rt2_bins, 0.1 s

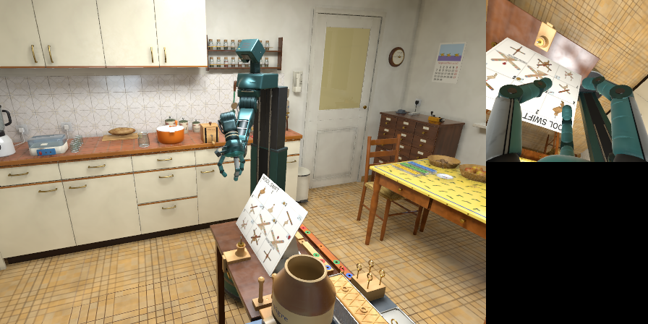R 509 317 1116, 0 0 -100, -46 -89 0, 57, tips 0 -37 153, 32 18 153, -32 18 153. Base. Camera 1328 1180 1599, -67 -66 -34, -70 71 0

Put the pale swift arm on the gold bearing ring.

0 128 128 128 128 128 128 158 128 128 128 128 128 128 128 128 128 128 128 140
